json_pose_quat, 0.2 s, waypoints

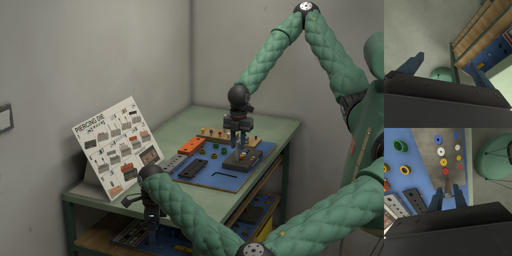R 508 -395 111, 0 0 -100, -91 41 0, 26. L 814 91 -3, 0 0 -100, 0 -100 0, 110. Base. Camera 682 1643 960, 0 -94 -35, -100 0 0
{"right": {"position": [0.508, -0.395, 0.111], "rotation": [0.001, 0.543, -0.840, 0.000], "gripper": 0.026}, "left": {"position": [0.814, 0.091, -0.003], "rotation": [0.001, -1.000, 0.000, 0.001], "gripper": 0.110}, "base": [0.000, 0.000, 0.000]}

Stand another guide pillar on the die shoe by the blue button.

{"right": {"position": [0.507, -0.395, 0.118]}}
